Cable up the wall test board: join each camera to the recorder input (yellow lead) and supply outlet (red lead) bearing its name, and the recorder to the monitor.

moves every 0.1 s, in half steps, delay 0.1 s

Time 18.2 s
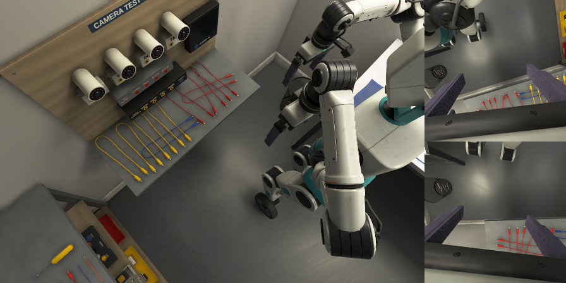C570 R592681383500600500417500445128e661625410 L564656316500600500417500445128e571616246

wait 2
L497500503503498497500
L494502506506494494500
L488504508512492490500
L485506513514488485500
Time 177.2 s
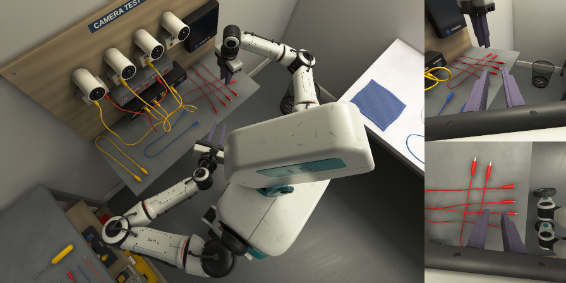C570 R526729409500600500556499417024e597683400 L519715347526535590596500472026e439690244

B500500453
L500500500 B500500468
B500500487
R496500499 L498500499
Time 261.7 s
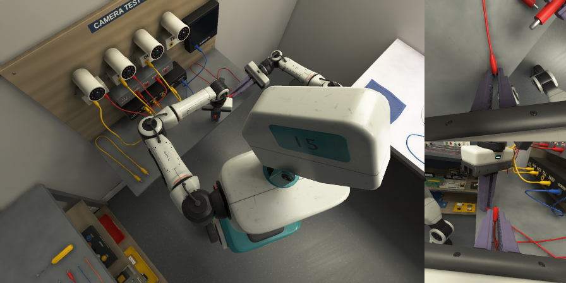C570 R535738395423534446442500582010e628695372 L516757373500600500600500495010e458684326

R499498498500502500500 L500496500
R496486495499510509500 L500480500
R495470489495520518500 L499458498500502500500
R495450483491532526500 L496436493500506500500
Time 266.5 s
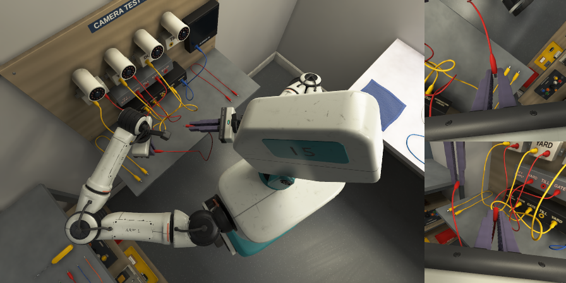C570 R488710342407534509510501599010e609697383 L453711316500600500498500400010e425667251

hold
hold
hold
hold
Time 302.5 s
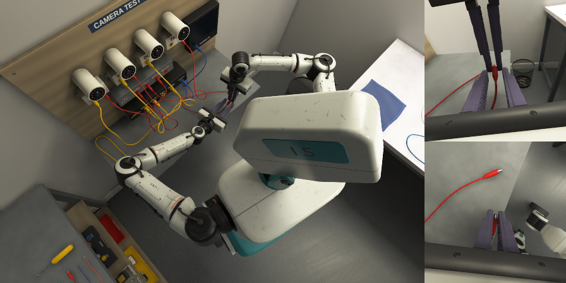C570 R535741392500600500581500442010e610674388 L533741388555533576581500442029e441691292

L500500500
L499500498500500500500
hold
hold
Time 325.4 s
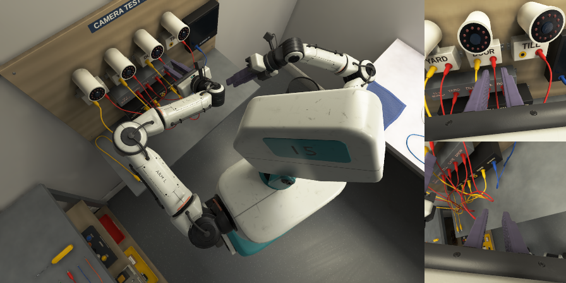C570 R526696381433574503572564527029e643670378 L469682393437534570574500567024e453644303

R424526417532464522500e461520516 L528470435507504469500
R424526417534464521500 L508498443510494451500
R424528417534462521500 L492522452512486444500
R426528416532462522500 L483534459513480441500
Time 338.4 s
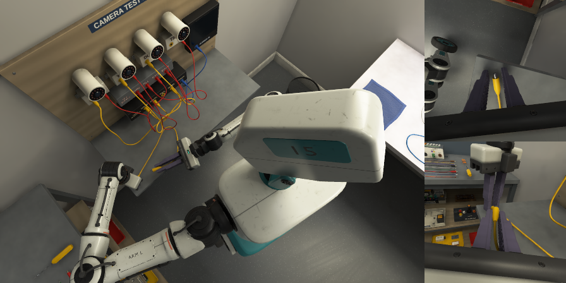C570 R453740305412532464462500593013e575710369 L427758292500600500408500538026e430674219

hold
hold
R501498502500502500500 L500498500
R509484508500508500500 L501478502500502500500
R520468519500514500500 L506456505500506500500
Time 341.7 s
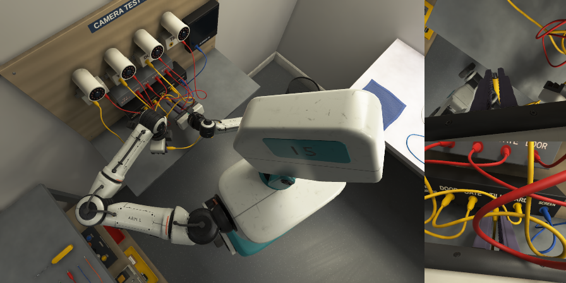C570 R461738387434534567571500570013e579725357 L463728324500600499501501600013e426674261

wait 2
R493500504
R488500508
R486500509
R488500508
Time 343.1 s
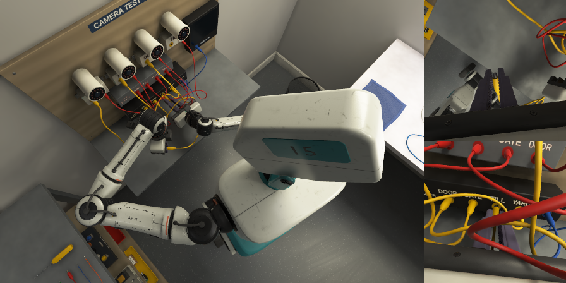C570 R458738389434534567571500570013e576724357 L463728324500600499501501600013e426674261

hold
hold
R497500505
R492500509
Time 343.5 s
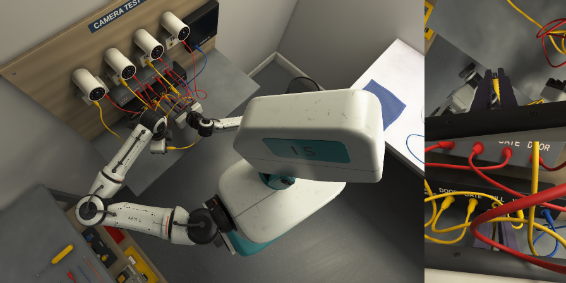C570 R459738389434534567571500570013e577724357 L463728324500600499501501600013e426674261

R489500512
R490500509
R494500506
hold
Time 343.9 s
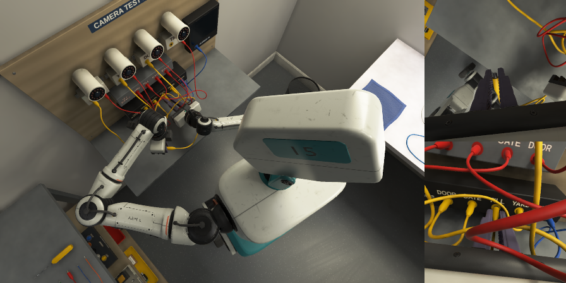C570 R458738390434534567572500570013e576724357 L463728324500600499501501600013e426674261

hold
R494500508
R490500514
R488498516
R486498517
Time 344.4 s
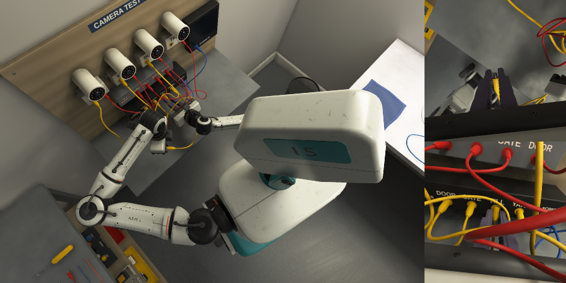C570 R457738391434534567571500570013e575723358 L463728324500600500501500600013e426674261

R487498519
R484498522
hold
hold
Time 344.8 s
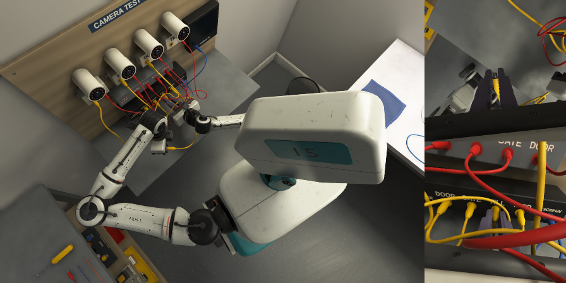C570 R457738391434535567571500570013e574723358 L463728324500600500501500600013e426674261

R490498516
R495498510
R499498504
R502498499
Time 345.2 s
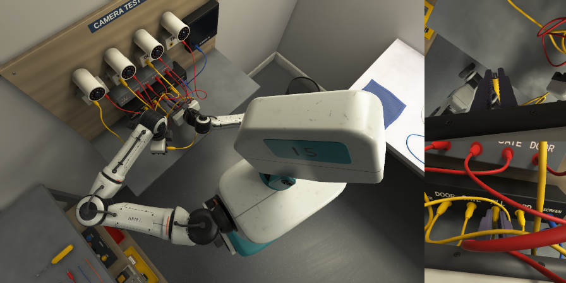C570 R457738391434535567571500570013e575723358 L463728324500600500501500600013e426674261

R504498499
hold
hold
R504498499500502500511
hold
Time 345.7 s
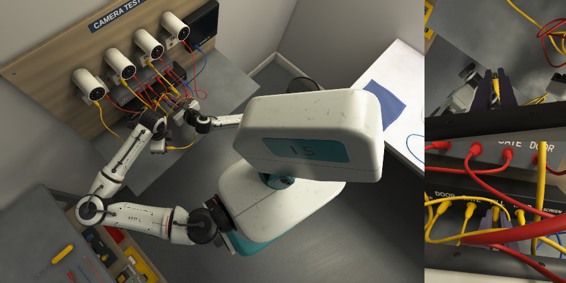C570 R457738391434534567571500570013e575723358 L463728324500600499501501600013e425674261

hold
hold
hold
R500502500500500500500
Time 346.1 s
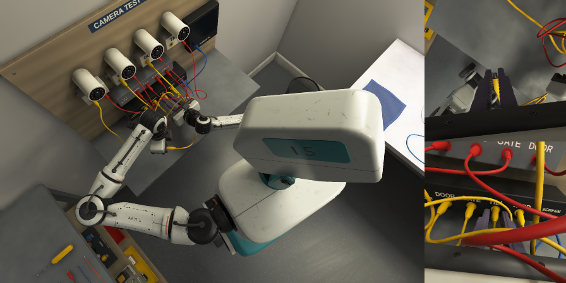C570 R457738391434534567572500570023e575723358 L463728324500600499501501600013e426674261

R508500491
R523498478
R539494463500494500500
R550490451500486500500
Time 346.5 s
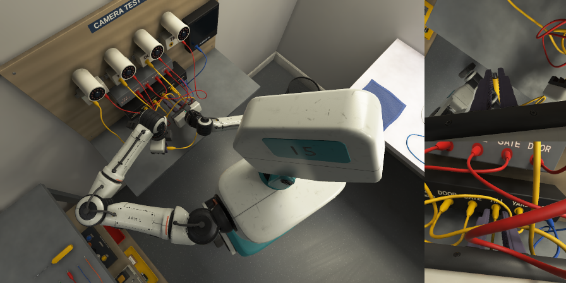C570 R459737389434534567572500570023e577724357 L463728324500600499501501600013e426674261

R560488442500474500500e581514519 L500500500
R569484431500460500500
R571482426500450500500
R566484429500442500500
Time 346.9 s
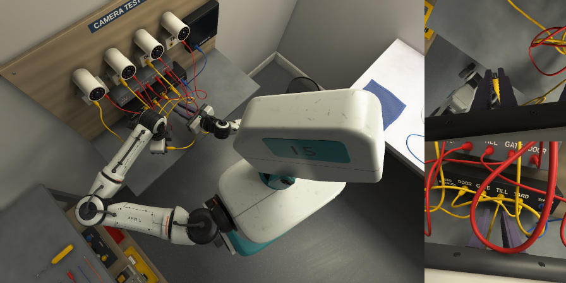C570 R472735376423534554557500582024e594726362 L463728324500600500501500600013e426674260

R557488434500438500500
R556488437500436500500
R554482431500440500504
R547472421498444501500
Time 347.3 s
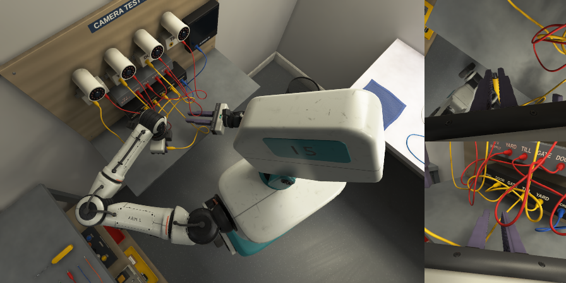C570 R485732362407534516516499599024e619713373 L463728324500600499501500600013e426674260

R525464411498462501500
R494456406499488498500
R470454403499504498500
R457454409500514500500
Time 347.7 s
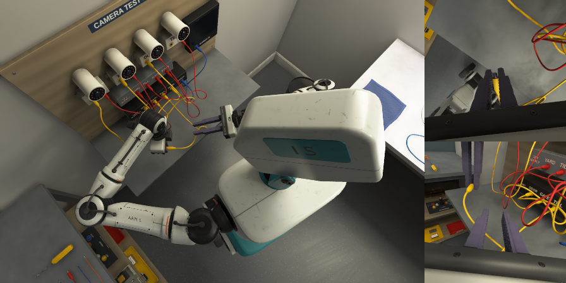C570 R491725343407534491490500600028e622701379 L463728324500600499501501600013e426674260

R445466425500516500500
R435488445500512500500e384552462
R435506466500508500500
R445516485
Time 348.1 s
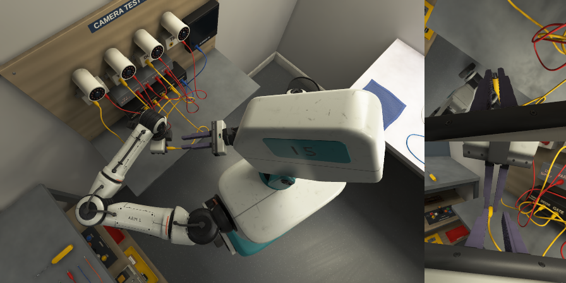C570 R479718326406535500500500600028e597714374 L463728324500600499501501600013e426674261

R465514496
R485508500
hold
hold
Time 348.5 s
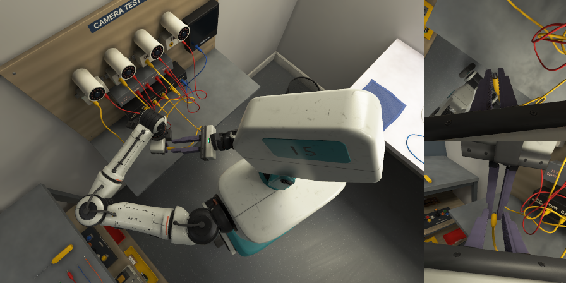C570 R471720324406535502502500600028e590716370 L463728324500600499501501600013e426674261

hold
R496512499501498502500
R491524499
R490528501499498502500
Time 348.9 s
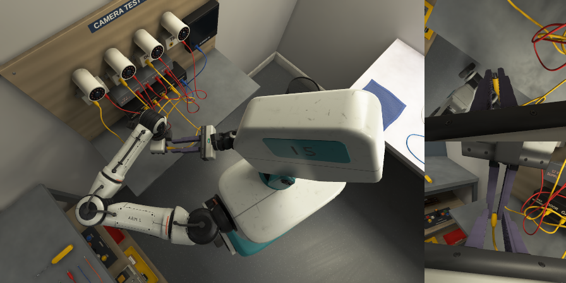C570 R470721324406534501501500600028e590717370 L463728324500600499501501600013e426674260

R489524499499498502500
R490520501
R492514500
R496508499
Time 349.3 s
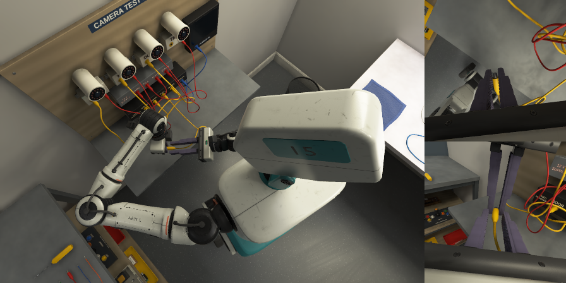C570 R468727324406533500500500600028e591719368 L463728324500600499501501600013e426674260

R499502498500500500472
hold
hold
hold
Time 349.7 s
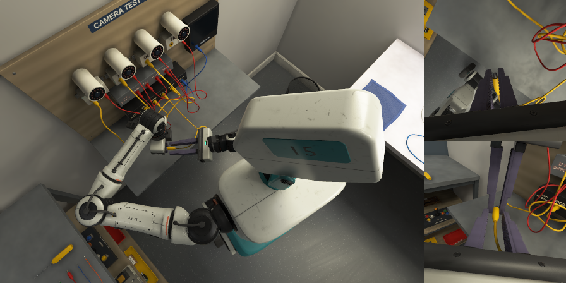C570 R467728324406533500500500600028e591719368 L463728324500600499501501600013e426674260

hold
hold
hold
hold
L500500500500500500513
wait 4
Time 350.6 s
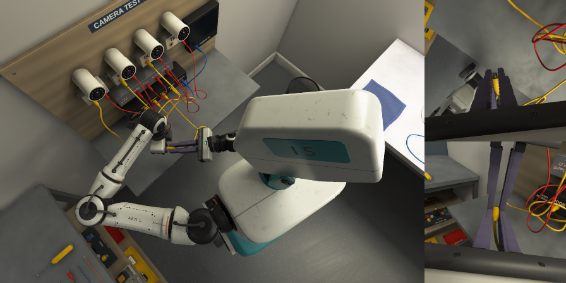C570 R467728324406533500500500600013e591719368 L463728324500600499501501600013e426674260

hold
L494492500
L484480496
L480468481
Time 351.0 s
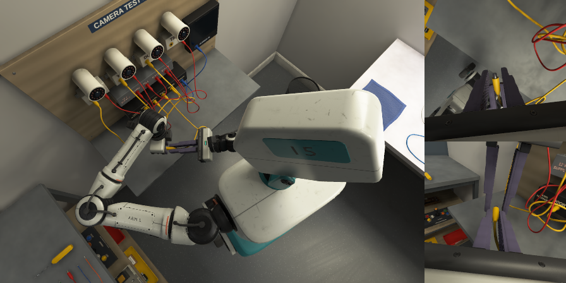C570 R467728324406533500500500600013e591719368 L462728324500600499501501600026e426674260

L483462457
R506490505 L487462437
R515472514499504496500 L491462430
R527452527499508490500 L493468435
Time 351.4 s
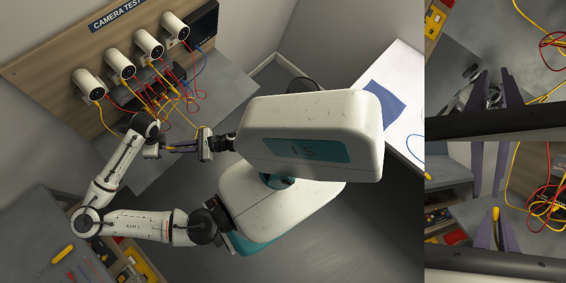C570 R468727325405533500500500600013e591719369 L458720316500600500501500600026e425671251

R541436540497512484500 L495476451
R555428550497514482500e504438541 L498486471
R564426558496516480500e510432541 L498494488
R571430566498516480500e521426540
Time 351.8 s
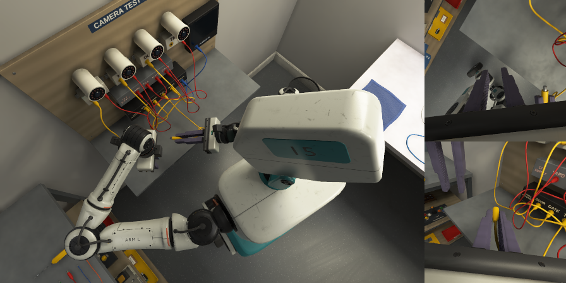C570 R477714332409542506508502600013e591708376 L457715305500600500501500600026e425669241

R574438571498516480500e535426537
R575444575496516480500e547430531
R578450576496516480500e556434525
R580452578496516480500e562438519
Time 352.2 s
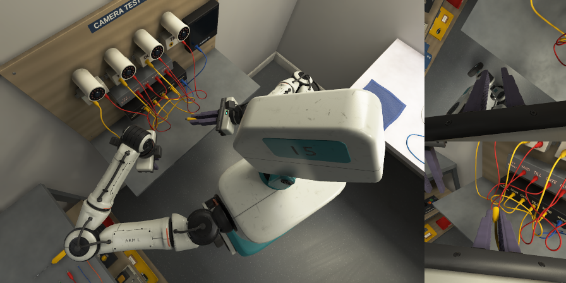C570 R493700347418555515520502598013e599693384 L457715305500600499501501600026e425669241

R581454580498516480500
R566456586499518484500
R543458600501524491500
R505470605507530502500
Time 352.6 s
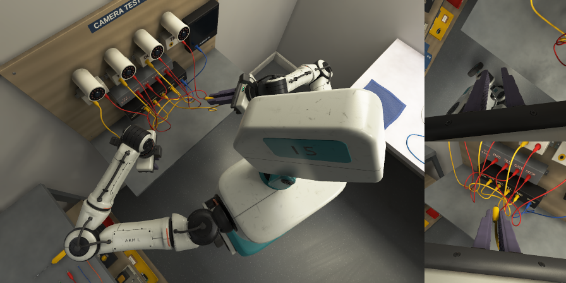C570 R509690364428565523531501595013e613681387 L457715305500600499501501600026e425669241

R456488601514534517500
R423502597516534526500 L500500500
R413506592519534528500
R414506587519532528500
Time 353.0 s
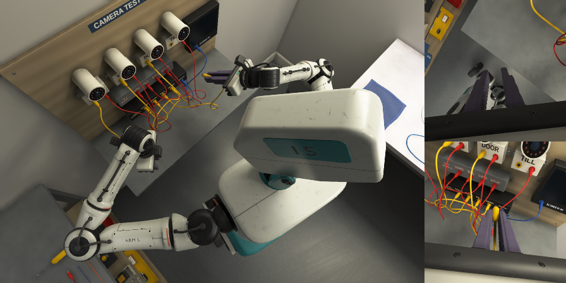C570 R505687384431559541550498587013e610681387 L457715305500600499501501600026e425669241

R415504583518528526500
R419504577515522521500
R426504571509514514500
R439502559505506509500
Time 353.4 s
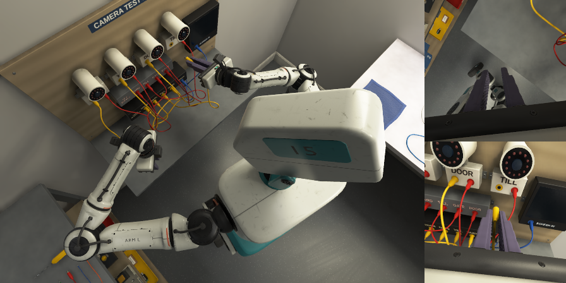C570 R485688405434539565570499572013e596687385 L457715305500600499501501600026e425669241

R453500544
R469500528
R485500511
hold
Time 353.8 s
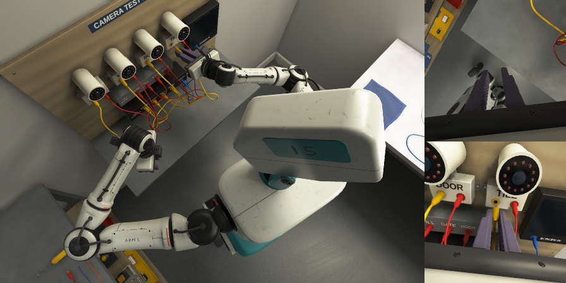C570 R475688416435535567572500570013e589687384 L457715305500600499501501600026e425669241

hold
hold
R500500500
R497500503502500501500e495508497
R492498509503500503500
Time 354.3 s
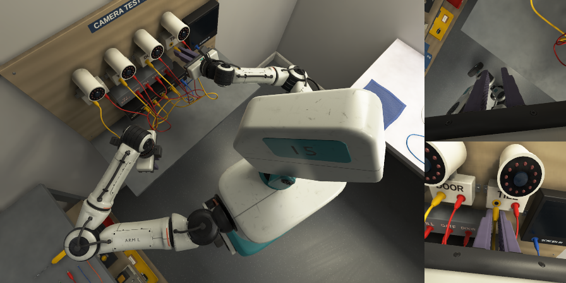C570 R474688416435535567572500570013e589687384 L457715305500600499501501600026e425669241

R490500509503500503500
R490500509
R490500509
R490498509
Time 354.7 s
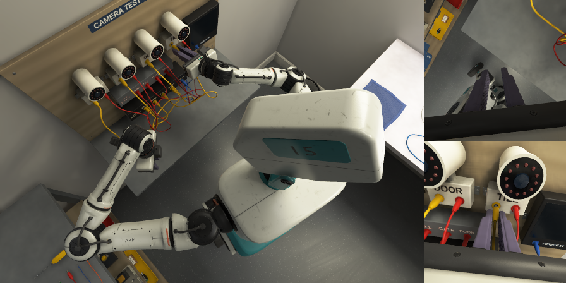C570 R473688418434532568572500570013e588688383 L457715305500600499501501600026e425669241

R492500507
R494500506
hold
hold
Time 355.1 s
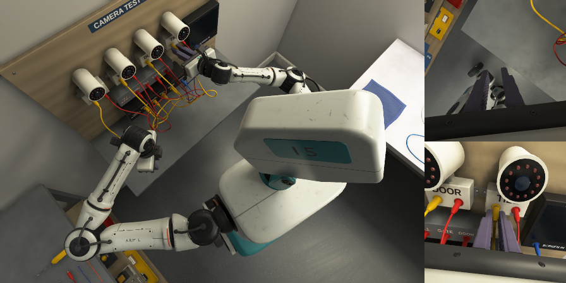C570 R472688418434532568572500570013e587688383 L457715305500600499501501600026e425669241

R492500509
R490500514
R486500517
R483500520
R480500523 L497502503500500500500
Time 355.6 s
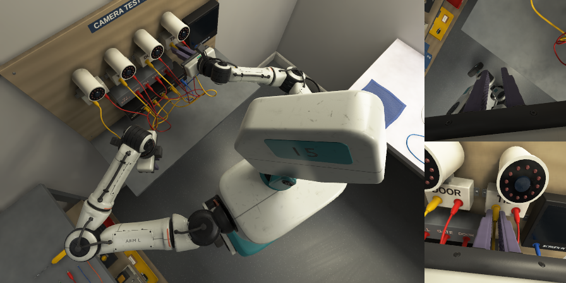C570 R471688419434533568572500570013e587688383 L457714305500600500501500600026e425669241

R482500522
hold
hold
R490500514
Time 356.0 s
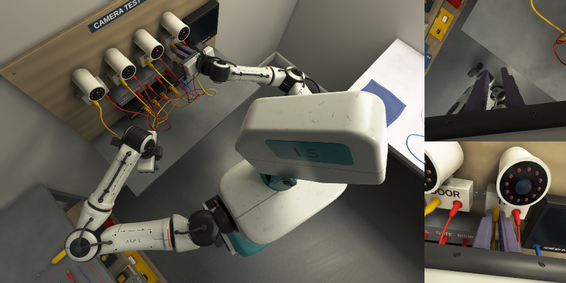C570 R470688420434533568572500570013e586687383 L458714305500600500501500600026e425669241

R494500508
R499500502
R503500497
hold
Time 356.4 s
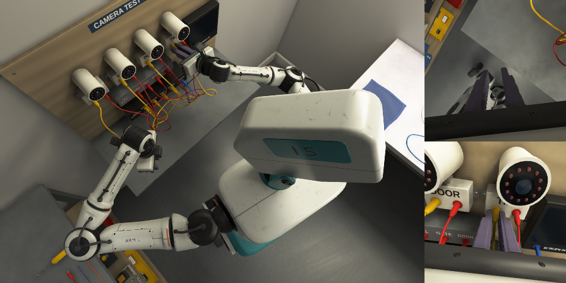C570 R470688420434533568572500570013e586687383 L457715305500600500501500600026e425669241

hold
hold
R503500497500500500511
hold
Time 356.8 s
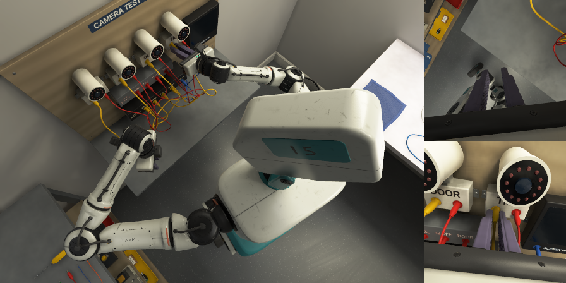C570 R470688420434532568572500570013e586688383 L457715305500600500501500600026e425669241

hold
hold
R508500491
R521498479
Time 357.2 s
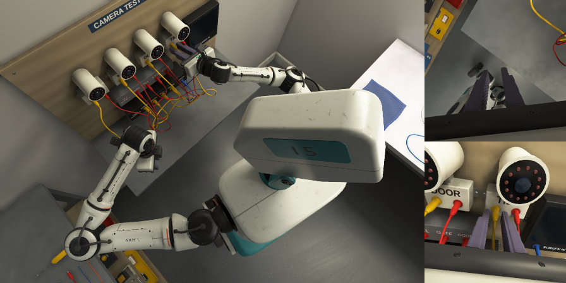C570 R471688419434532568572500570024e587688383 L457715305500600500501500600026e425669241

R537494464500498500500
R549488449500496500500
R561486439500490500500
R570482428500482500500
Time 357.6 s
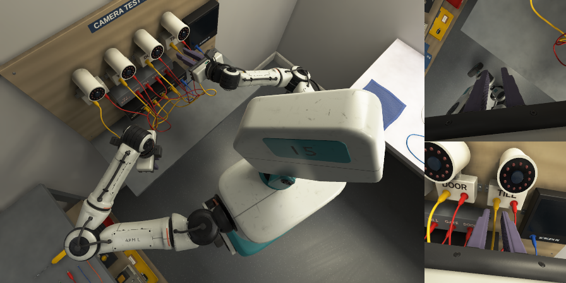C570 R480686410432532566570500572024e593688384 L457715305500600500501500600026e425669241

R576482422500472500500
R578480420499462498500
R580482419499452498500
R581480416499446498500
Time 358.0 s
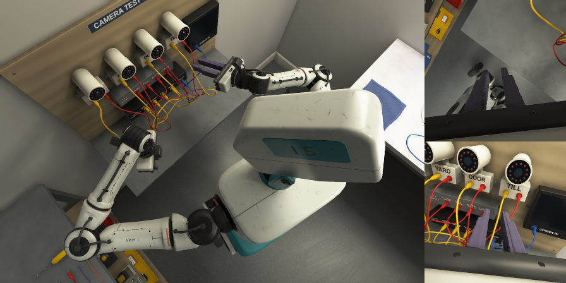C570 R496682393419532549551500586024e613687385 L457715305500600500501500600026e425669241

R577480418500448500500
R571480424500452500500
R559484440500460500500
R543486457498470501500
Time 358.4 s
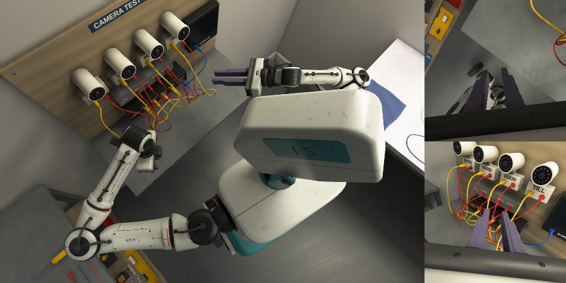C570 R512678377407533517518499598024e644679377 L457715305500600500501500600026e425669241

R524490476498482501500
R510494491
R501498498
hold
